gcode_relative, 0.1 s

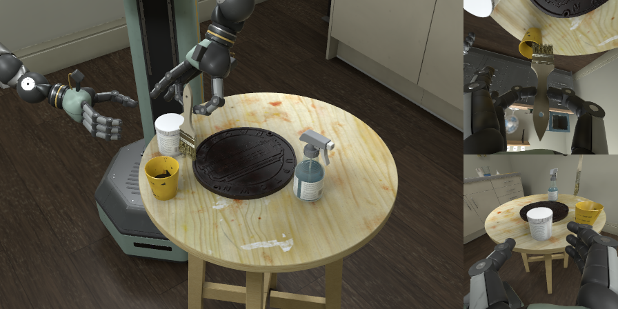R 466 68 842, 5 97 -22, 100 -6 -1, 86, tips 0 -53 145, 23 51 147, 0 51 147, -23 51 146. L 595 273 975, 49 -34 -80, 52 85 -4, 14, tips 0 18 129, 23 -81 144, 0 -13 131, -23 -82 144. Camera 1511 542 1655, -75 -15 -65, -18 98 -2

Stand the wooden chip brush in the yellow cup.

T1 G91 G1 X0.0 Y0.0 Z0.0 A0.0 B0.0 C0.0 S86.9
T2 G91 G1 X10.6 Y-18.9 Z0.4 A-0.9 B-0.8 C0.7 S0.3
T2 M100 (index) 0.0 1.0 0.7
